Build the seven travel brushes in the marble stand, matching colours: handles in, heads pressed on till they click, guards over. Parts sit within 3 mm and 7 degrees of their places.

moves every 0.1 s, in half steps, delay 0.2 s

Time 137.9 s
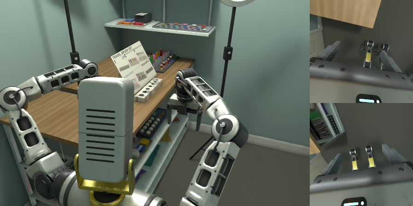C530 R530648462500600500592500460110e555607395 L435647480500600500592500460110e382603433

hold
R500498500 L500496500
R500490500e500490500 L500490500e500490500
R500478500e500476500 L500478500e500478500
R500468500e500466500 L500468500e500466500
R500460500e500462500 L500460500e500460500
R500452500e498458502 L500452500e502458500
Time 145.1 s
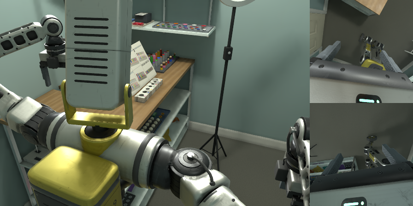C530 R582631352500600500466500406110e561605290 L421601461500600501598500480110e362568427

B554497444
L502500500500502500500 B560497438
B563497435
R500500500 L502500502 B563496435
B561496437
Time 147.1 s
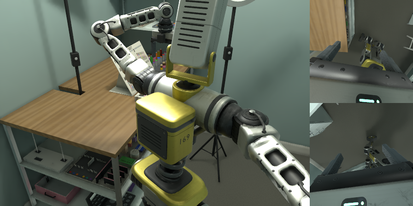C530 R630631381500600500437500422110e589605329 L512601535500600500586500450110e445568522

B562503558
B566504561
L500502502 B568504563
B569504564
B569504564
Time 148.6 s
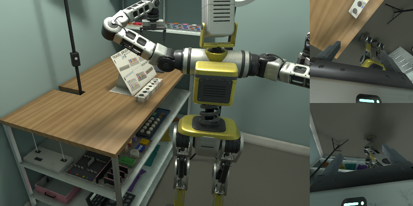C530 R683631542500600500496500400110e682605476 L496601595500600500599500511110e450568544

R501500496 B515500514
L502500498 B507500507
L500500498
hold
hold
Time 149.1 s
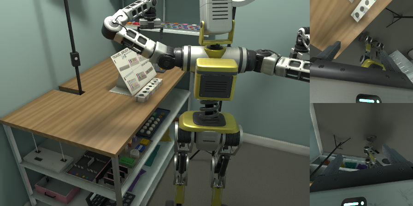C530 R683631555500600500501500400110e685605488 L493601599500600500599500516110e450568546

R500500500
hold
hold
B502500501
B511500507
B525500516
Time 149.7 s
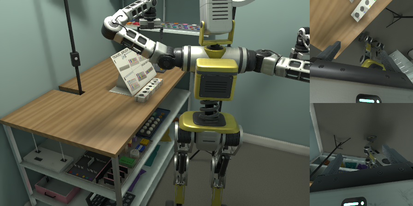C530 R683631554500600500501500400110e684605488 L493601599500600500599500516110e450568546

B540501525
B550502531
R499500504 B555502534
R500500502 L498500500 B553501533
B546501529
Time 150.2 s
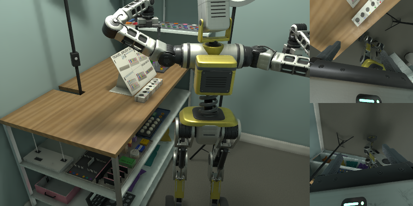C530 R681631582500600500510500400110e689605521 L488601611500600500597500524110e450568556

B534501522
B519501512
R499498494
hold
R501500496
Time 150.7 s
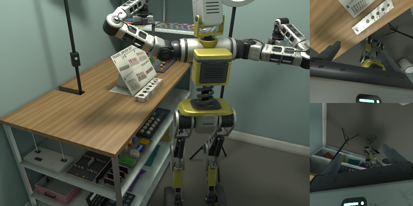C530 R676631611500600500518500402110e690605546 L482601624500600500595500532110e449568564

hold
hold
hold
L502500500
hold
